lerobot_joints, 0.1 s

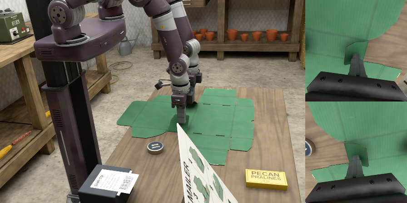R joints 0 59 26 78 -1 17 1, 471 -194 41, 0 0 -100, 0 100 0, 0. L joints -26 72 7 77 0 25 26, 472 -8 42, -1 0 -100, -1 100 0, 0. Torso joints 831. Base. Camera 714 -1188 640, -30 84 -45, 95 29 -8
{"right_j1.pos": 0.4, "right_j2.pos": 58.9, "right_j3.pos": 26.5, "right_j4.pos": 77.6, "right_j5.pos": -1.1, "right_j6.pos": 17.1, "right_j7.pos": 0.7, "right_grip.pos": 0, "left_j1.pos": -25.5, "left_j2.pos": 71.9, "left_j3.pos": 7.2, "left_j4.pos": 76.6, "left_j5.pos": 0.3, "left_j6.pos": 24.6, "left_j7.pos": 25.8, "left_grip.pos": 0, "t1.pos": 830.8, "forward.pos": 0.0, "left.pos": 0.0, "turn_left.pos": 0.0}

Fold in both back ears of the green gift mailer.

{"right_j1.pos": -0.8, "right_j2.pos": 61.8, "right_j3.pos": 26.4, "right_j4.pos": 75.4, "right_j5.pos": -0.6, "right_j6.pos": 16.4, "right_j7.pos": 1.4, "right_grip.pos": 0, "left_j1.pos": -26.4, "left_j2.pos": 75.1, "left_j3.pos": 6.9, "left_j4.pos": 73.5, "left_j5.pos": 0.7, "left_j6.pos": 24.7, "left_j7.pos": 26.3, "left_grip.pos": 0, "t1.pos": 830.7, "forward.pos": 0.0, "left.pos": 0.0, "turn_left.pos": 0.0}
